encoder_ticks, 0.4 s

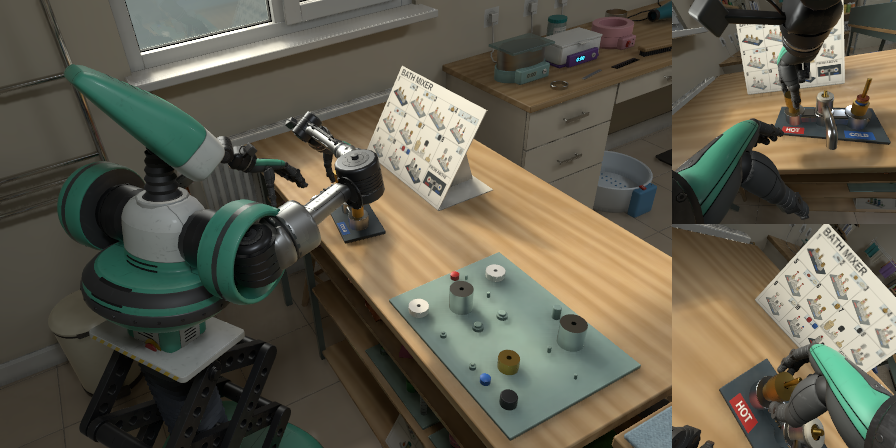R joints 109 20 -97 79 60 -79 82, 655 -43 88, 0 1 -100, 95 -31 -1, 43, tips 14 18 125, 24 75 126, 6 76 125, -10 41 57, -22 40 52. L joints 46 36 -31 117 51 -73 43, 529 54 73, -6 -46 -89, -97 23 -5, 96, tips 15 12 123, 21 -106 124, 4 -106 125, -13 -107 122, -28 -104 102. Torso joints 168. Base. Camera -527 -834 927, 67 47 -58, 51 -85 -10
3285,2271,945,2947,2731,1147,2982,43,14,18,125,24,75,126,6,76,125,-10,41,57,-22,40,52,2566,2455,1698,3385,2623,1219,2532,96,15,12,123,21,-106,124,4,-106,125,-13,-107,122,-28,-104,102,168,0,0,2048

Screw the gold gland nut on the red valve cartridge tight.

3234,2395,1013,2962,2937,1420,2317,43,15,17,125,23,76,126,6,76,126,-10,40,65,-21,39,57,2564,2455,1697,3383,2623,1221,2531,96,15,12,123,21,-106,124,4,-106,125,-13,-107,122,-28,-104,102,169,0,0,2048
